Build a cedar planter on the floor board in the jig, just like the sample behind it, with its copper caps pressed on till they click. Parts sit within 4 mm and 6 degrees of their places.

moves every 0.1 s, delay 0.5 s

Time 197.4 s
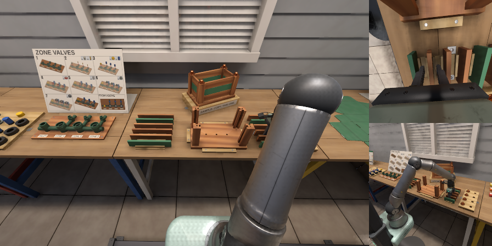C545 R613648368500600500503500600030e564541309

hold
hold
hold
R500493500
R500481500
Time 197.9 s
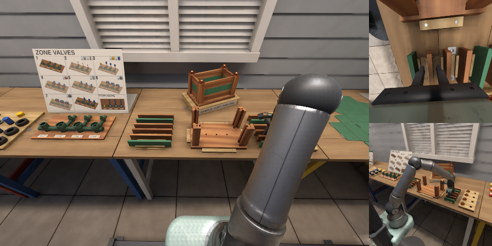C545 R613648368500600500503500600025e564541309

R499465500500498500500e496488485
R496451501500495500500
R493443501500490500500
R487442503500484500500
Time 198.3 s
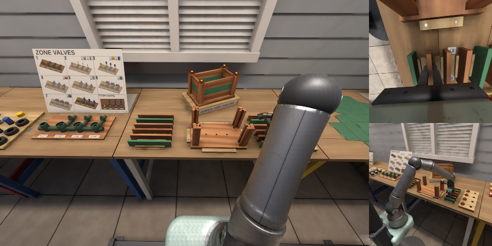C545 R613648368500600500503500600010e564541309

R483449503500478500500
R479460504500473500500
R477471505499470500500
R476481505499469500500
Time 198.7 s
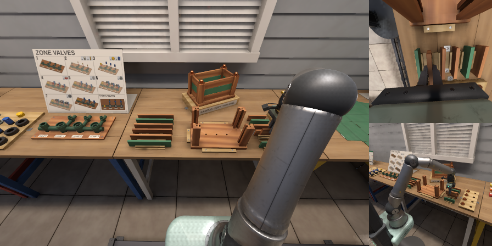C545 R612631368500600500497500600010e561537304

R476488505500469500500
R476493504500469501500
R476495505500469501500
R476496505500469500500
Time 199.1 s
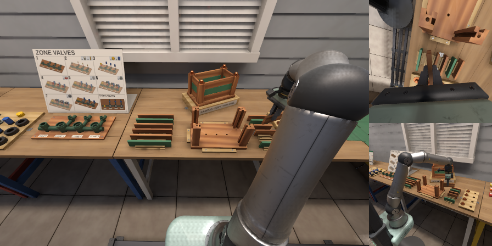C545 R604610370500600500462500592010e557531296

R476496504500468500500
R476497505500469500500
R478498504500472500500
R482500503500477500500
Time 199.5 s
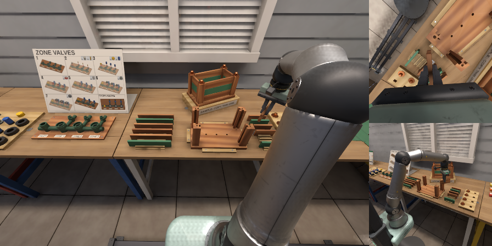C545 R593606372500600500424500565010e554529293

R488504503500484500500
R494510502
R498512500500498500500
R500508500
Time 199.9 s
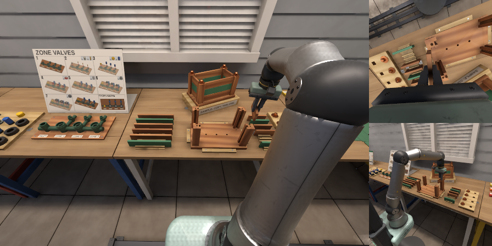C545 R582604374500600500403500522010e552528291

R500503500
hold
hold
hold
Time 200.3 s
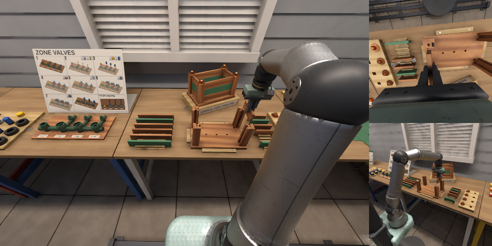C545 R578607375500600500400500503010e551528291

R500501500
R500504499
R500509499
R500513499
R500509500
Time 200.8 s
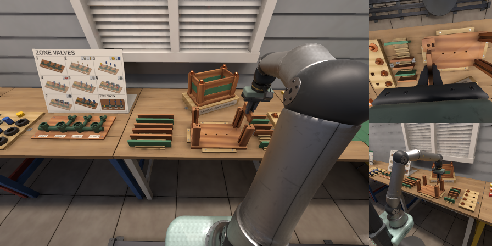C545 R578608375500600500400500503010e551528291

R500503500
hold
hold
R500512500
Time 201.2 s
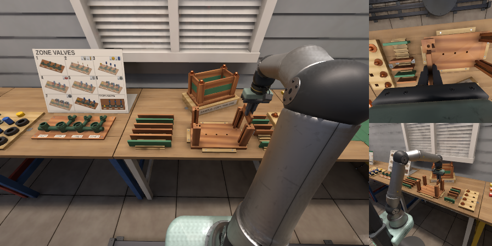C545 R578612374500600500400500503010e551528292

R500525500
R500538501
R500545500
R500549500
R500547500
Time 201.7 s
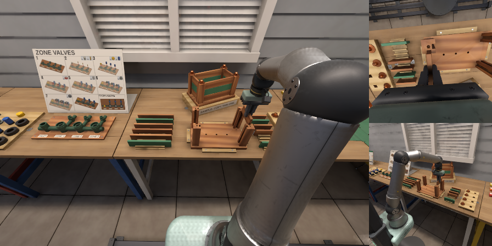C545 R578613374500600500400500503010e551528292

R500536500
R500523500
R500512500
R500505500500500500520
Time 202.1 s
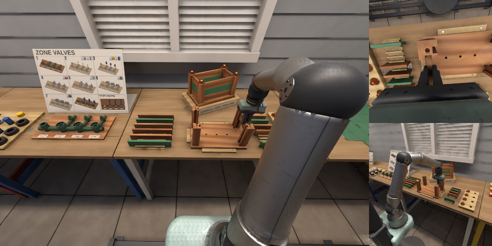C545 R578628375500600499400500503010e553531297

hold
hold
hold
R500498500
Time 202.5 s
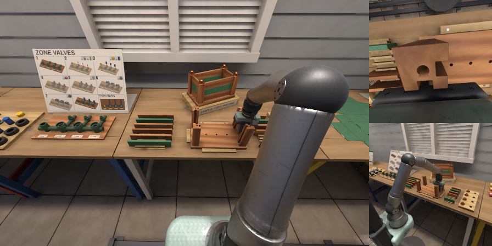C545 R578644375500600500400500503010e555535303

R501487500500501500500
R503475500500504500500
R509468501500512500500
R516468502500520500500
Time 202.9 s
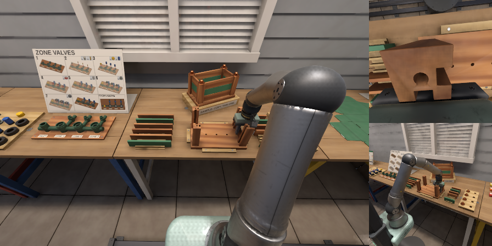C545 R578645375500600500400500503030e556535304

R521477503500527500500
R524489503500530500500
R524498504500531500500
R524503503500532500500
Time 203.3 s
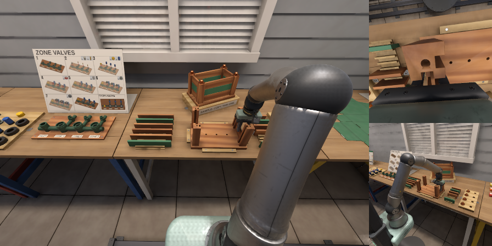C545 R580636375500600500401500511030e554533300

R524507503500532500500
R524509503500532500500
R524510503500531500500
R525511503500531500500
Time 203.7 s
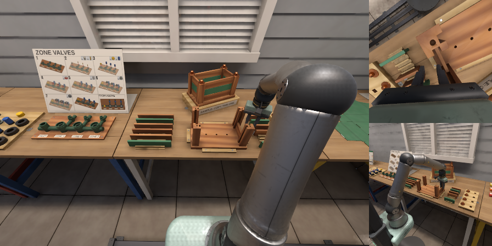C545 R588630376500600500412500547030e555533300

R525510503500532500500
R523511503500531499500
R520518503500526499500
R516524502501520500500
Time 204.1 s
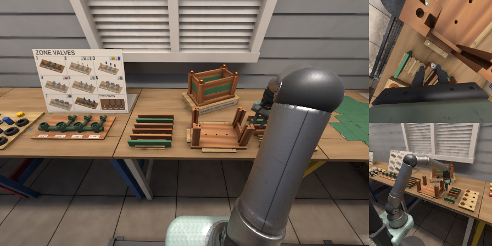C545 R599633377500600500445500583030e557537305

R509524501501511500500e509510508
R502520500
R500514500
R500506500
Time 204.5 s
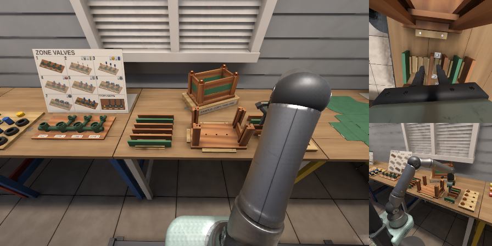C545 R609638378500600500488500599030e560542311

hold
hold
R500500500
hold
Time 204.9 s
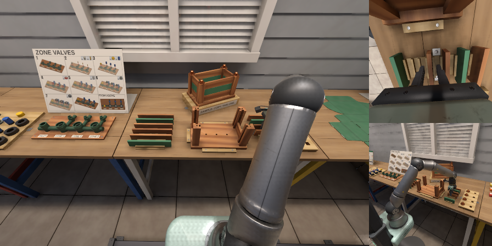C545 R613648378500600500502500600030e564546316

R500500500500500500470
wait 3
R500498500
R500488500
R498475500
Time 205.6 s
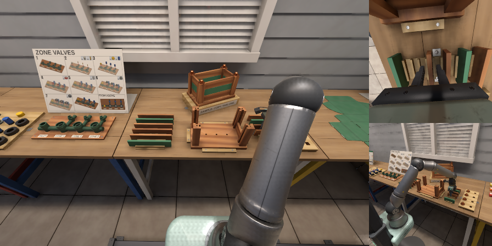C545 R613648379500600500502500600030e564546316

R494460500500497500500
R488450499499494500500
R478447499499490500500
R469450499500486500500
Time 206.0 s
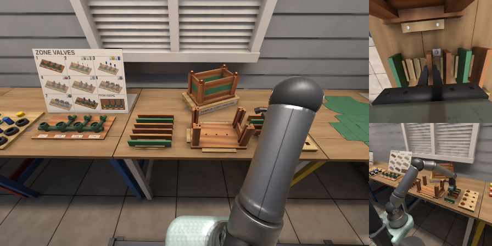C545 R613648379500600500502500600010e564546316

R461458499500482500500
R455466498500479500500
R451475498499477500500
R449481498499477501500
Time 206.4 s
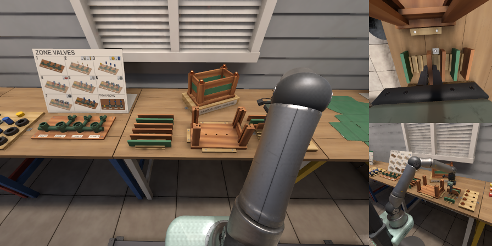C545 R610632378500600500498500600010e560541310

R448487499499476501500
R446490498500475500500
R446493498500475500500
R447495498500476500500
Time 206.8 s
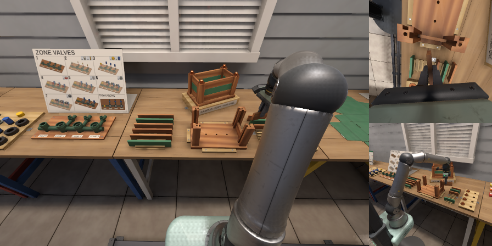C545 R593613378500600501472499596010e552533300

R447497499500476500500
R446497498500475501500
R446497498500475501500
R447497498500475500500
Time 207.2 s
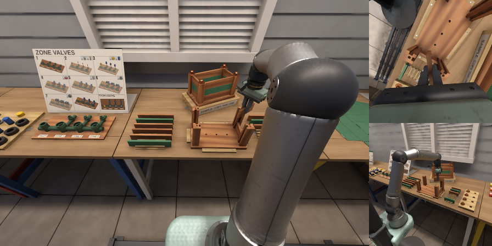C545 R570606377500600500439500579010e545528293

R447497498500476500500
R450498498499477500500
R459500499499481500500
R470503500500486501500
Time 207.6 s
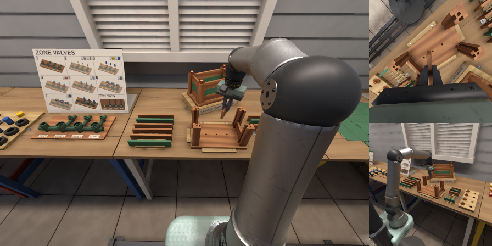C545 R547605377500600500414500551010e540526289

R484508500500492501500
R494512500
R499510500
R500505499
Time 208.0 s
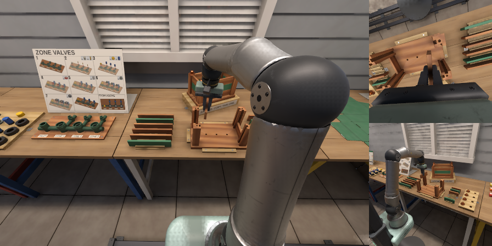C545 R524603376500600500401500516010e535526289

hold
hold
hold
hold
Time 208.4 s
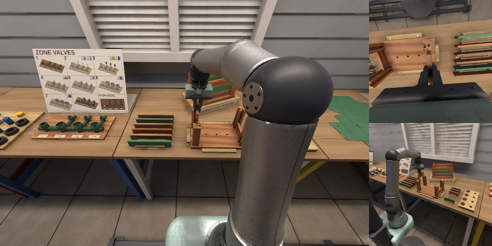C545 R515607376500600499400500502010e533527291

R501501500
R501504500
R500509500
R500513500
R500509500
hold
